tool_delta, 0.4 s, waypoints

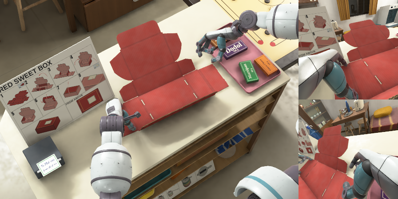R 268 1565 1136, -38 61 -70, -68 33 66, 34, tips 23 21 139, 23 96 141, 9 55 93. L -85 1606 865, 33 93 18, 47 0 -88, 68, tips 23 3 153, 22 -117 155, 8 -55 93. Base. Camera 1627, 1 86 51, 100 -1 0

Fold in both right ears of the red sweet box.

R499547508498521520499t500500500i500499500m500500500 L494501517500500499498t495497500i499500499m500500500 B500500500
